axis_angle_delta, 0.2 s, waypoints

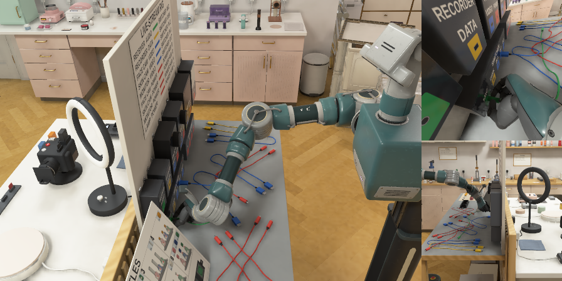R 665 40 43, 70 13 -71, -1 -98 -19, 0, tips 15 40 106, 18 61 111, 7 45 62, -10 43 56, -22 42 50. Base. Camera 433 865 972, 9 -81 -58, -100 -9 -3

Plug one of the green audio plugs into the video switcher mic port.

position: 1.1 0.2 0.4; rotation: 0.04 -0.84 0.54 0.7; thumb: 0.7 2.5 -2.1; index: 0.9 -3.5 -2.7; middle: 0.0 0.0 0.0; ring: 0.0 0.0 0.0; little: 0.0 0.0 0.0
base: 0.0 0.0 0.0
